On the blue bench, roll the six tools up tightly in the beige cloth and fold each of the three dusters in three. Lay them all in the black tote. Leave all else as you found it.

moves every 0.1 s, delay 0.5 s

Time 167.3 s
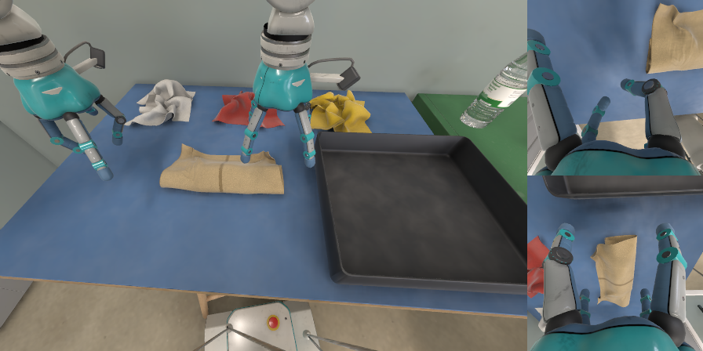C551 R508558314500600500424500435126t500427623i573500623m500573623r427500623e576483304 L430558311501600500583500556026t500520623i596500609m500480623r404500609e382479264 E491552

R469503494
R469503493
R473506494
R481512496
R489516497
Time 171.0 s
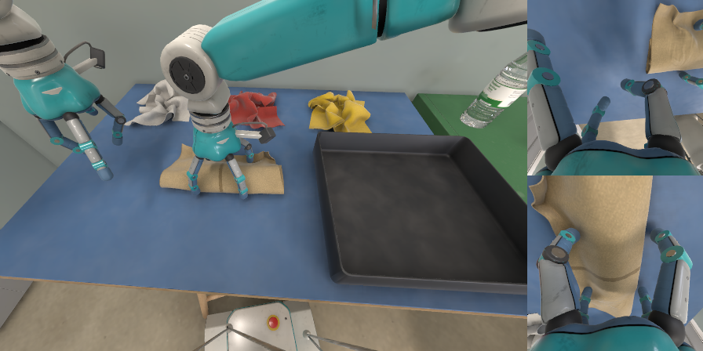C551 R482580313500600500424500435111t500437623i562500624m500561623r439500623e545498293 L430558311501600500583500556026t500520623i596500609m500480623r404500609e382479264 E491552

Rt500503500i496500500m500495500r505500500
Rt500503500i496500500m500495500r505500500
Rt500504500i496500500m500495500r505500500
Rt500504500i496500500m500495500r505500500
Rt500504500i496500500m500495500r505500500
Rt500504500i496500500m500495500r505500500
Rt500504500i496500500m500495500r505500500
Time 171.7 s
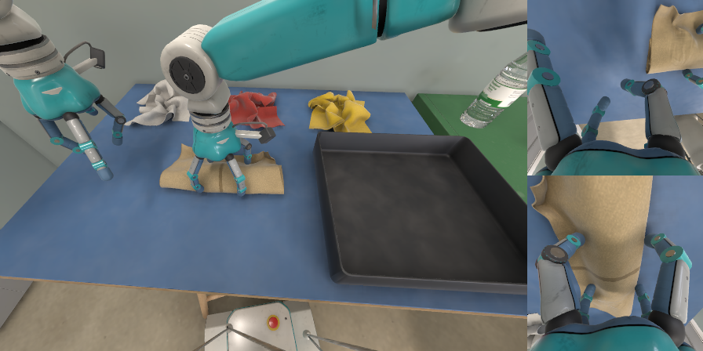C551 R482580313500600500424500435098t500443623i556500623m500554623r447500623e545498293 L430558311501600500583500556026t500520623i596500609m500480623r404500609e382479264 E491552

Rt500504500i496500500m500495500r505500500
Rt500503500i496500500m500495500r505500500
Rt500503500i495500500m500495500r505500500
Rt500503500m500495500r505500500
Rt500504500i495500500m500495500r505500500
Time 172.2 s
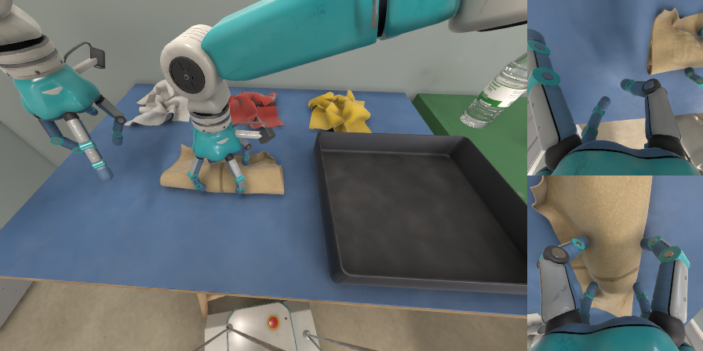C551 R482580313500600500424500435089t500448623i551500623m500550623r452500623e545498293 L430558311501600500583500556026t500520623i596500609m500480623r404500609e382479264 E491552

Rt500504500i495500500m500495500r505500500
Rt500505500m500495500r505500500
Rt500505500i495500500m500495500r505500500
Rt500505500r505500500
Rt500505500m500495500r505500500
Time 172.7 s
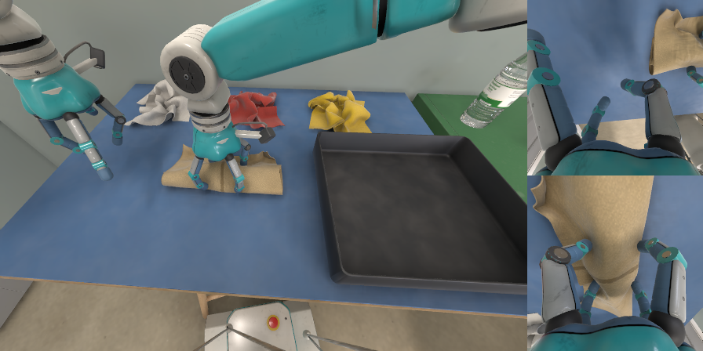C551 R482580313500600500424500435080t500452623i546500623m500546623r457500623e545498293 L430558311501600500583500556026t500520623i596500609m500480623r404500609e382479264 E491552

Rt500505500i500500499r505500500
Rm500499500r501500500
Rt500505500i501500500
Rt500505499
Rt500505500
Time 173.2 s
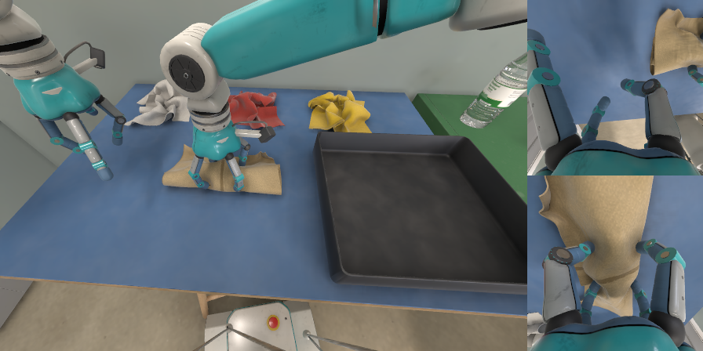C551 R482579313500600500424500435075t500456624i545500623m500544623r459500623e545497293 L430558311501600500583500556026t500520623i596500609m500480623r404500609e382479264 E491552

Rt500506500m500499500
hold
Rt500502499i497500500m500497500r503500499
Rt500506498i491500499m500491499r509500498
hold
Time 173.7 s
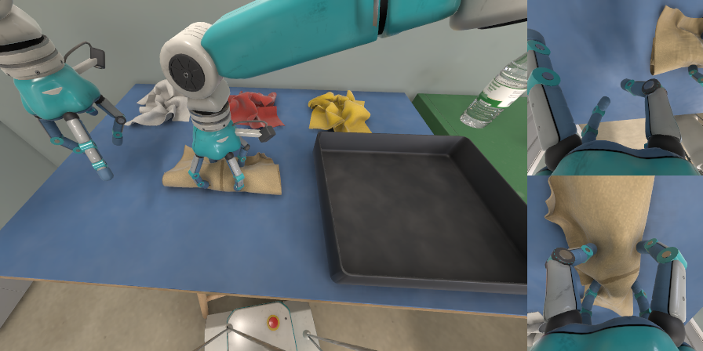C551 R482579313500600500424500435071t500460623i546500623m500544623r460500624e545497293 L430558311501600500583500556026t500520623i596500609m500480623r404500609e382479264 E491552

hold
hold
Rt500504500i493500500r507500500
Rm500493500
Rt500504500
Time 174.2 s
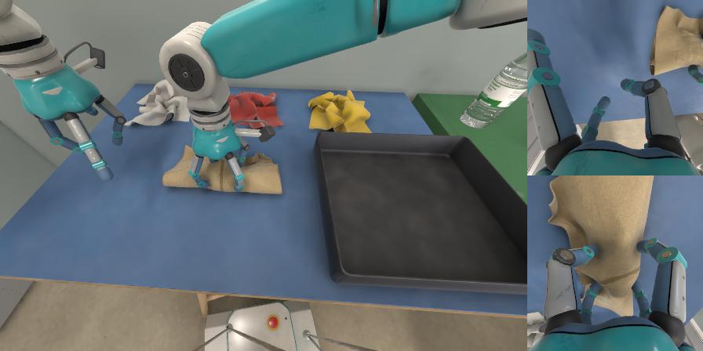C551 R482579313500600500424500435068t500462623i545500623m500543623r462500623e545497293 L430558311501600500583500556026t500520623i596500609m500480623r404500609e382479264 E491552

Rt500505500i493500500m500492500r507500499
Rm500492499
hold
Ri493500499m500492499r508500499
Rt500505499
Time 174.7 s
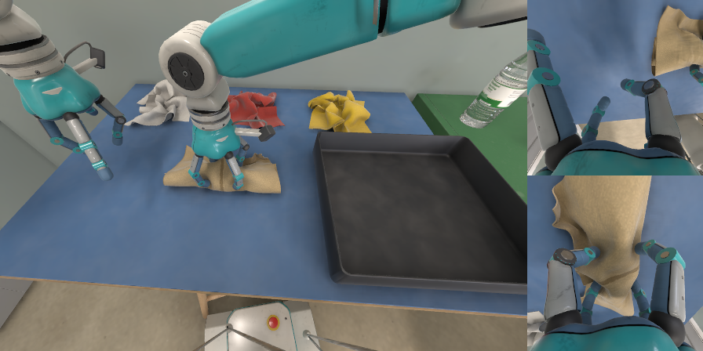C551 R482579313500600500424500435064t500464623i543500623m500541623r463500623e545497294 L430558311501600500583500556026t500520623i596500609m500480623r404500609e382479264 E491552

Ri493500499m500492499
Ri493500499
Rr507500499
hold
Rt500504500
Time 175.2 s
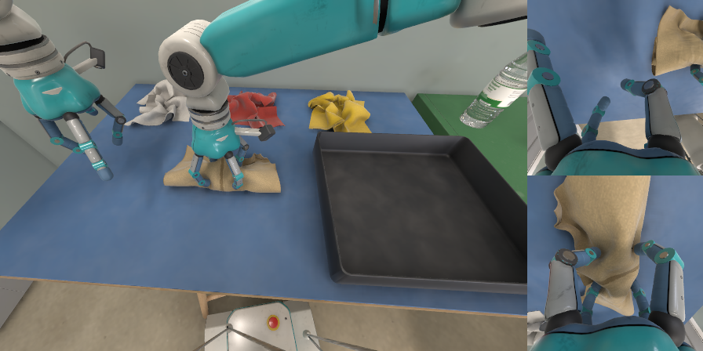C551 R481579313500600500424500435061t500466623i541500623m500540623r465500623e545497294 L430558311501600500583500556026t500520623i596500609m500480623r404500609e382479264 E491552

Rm500492499
hold
Ri493500500r507500499
Rt500504499m500492499
hold
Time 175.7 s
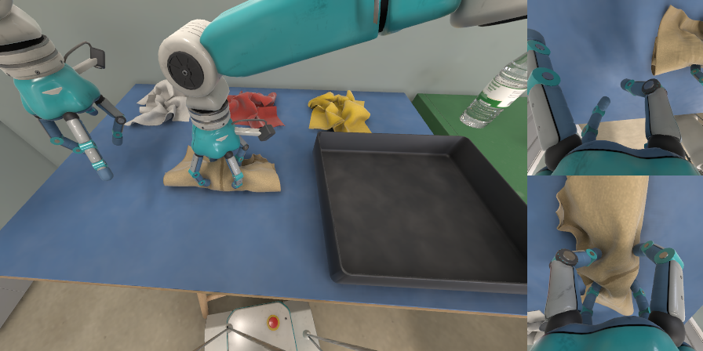C551 R481578313500600500424500435059t500467622i540500623m500539623r466500623e545497294 L430558311501600500583500556026t500520623i596500609m500480623r404500609e382479264 E491552

hold
hold
Ri494500499
Rt500504500m500493499r506500499
hold
hold
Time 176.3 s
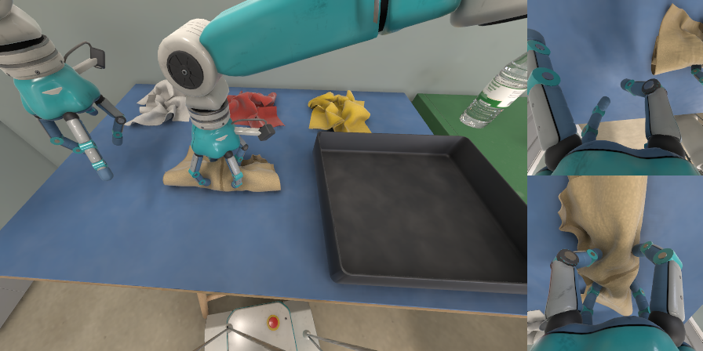C551 R481578313499600500424500435057t500468622i539500623m500538623r467500622e545497294 L430558311501600500583500556026t500520623i596500609m500480623r404500609e382479264 E491552

Ri494500499
Rt500504499r506500499
Rm500493499
hold
hold
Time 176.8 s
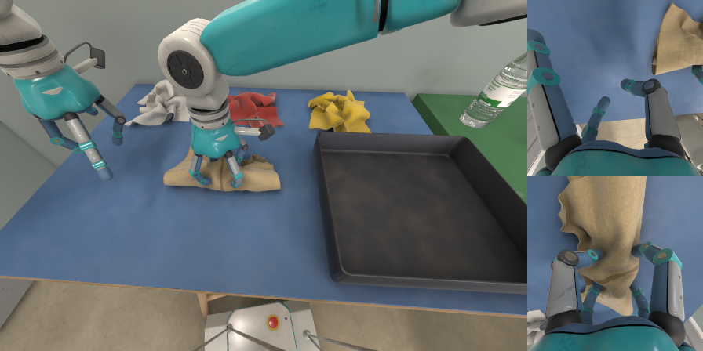C551 R481578313499600500424500435055t500469623i538500623m500537623r468500622e545497294 L430558311501600500583500556026t500520623i596500609m500480623r404500609e382479264 E491552

hold
Rt500502500i497500500m500495500r503500500
Rt500490502i506500501m500505501r492500502
Rt500477501i518500501m500518501r478500502
Rt500473501i522500501m500523501r472500501
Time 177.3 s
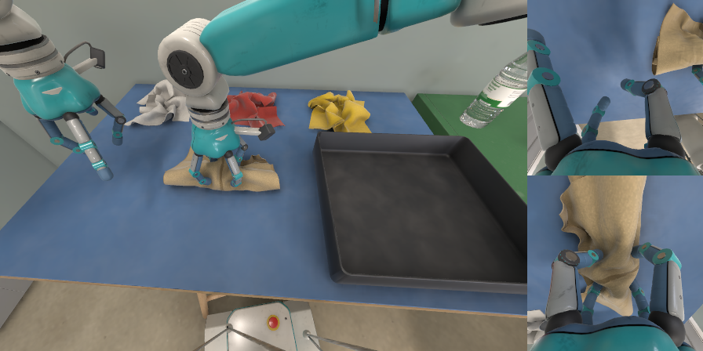C551 R481578313499600500424500435054t500469622i537500622m500536622r469500622e545497294 L430558311501600500583500556026t500520623i596500609m500480623r404500609e382479264 E491552

Rt500477498i521500499m500522499r475500498
Rt500489499i512500499m500512499r487500498
Rt500497499i504500499m500504499r496500499
Rt500501500
Ri499500500m500499500
